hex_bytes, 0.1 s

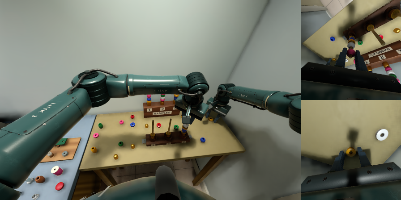R 368 532 449, 0 100 0, -69 0 73, 38. L 165 396 327, 13 98 16, -78 0 63, 24. Base. Camera 1328, 0 65 76, 100 0 0

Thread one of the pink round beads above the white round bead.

80080180C800800800A6C809800831800800800D4C800800800
